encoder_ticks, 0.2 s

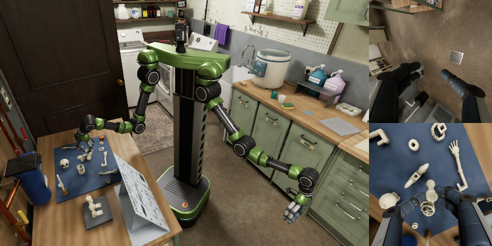R joints 19 15 108 -25 -90 -146, 536 -422 118, 0 0 -100, -49 87 0, 15, tips 0 -16 144, 12 16 146, -12 17 146. L joints 76 45 54 0 -90 -103, 329 834 107, 60 -17 -78, -65 46 -60, 40, tips 0 29 146, 12 -28 147, -12 -28 147. Torso joints 579. Base. Camera 1127 684 1069, -72 -42 -55, -52 85 2
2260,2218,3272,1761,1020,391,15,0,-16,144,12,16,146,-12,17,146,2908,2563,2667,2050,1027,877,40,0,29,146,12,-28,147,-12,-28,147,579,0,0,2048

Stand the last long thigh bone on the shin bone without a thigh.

2251,2228,3276,1757,1006,389,1,0,3,135,12,-1,139,-12,0,139,2908,2563,2667,2050,1027,877,40,0,28,146,12,-28,147,-12,-27,147,580,0,0,2048
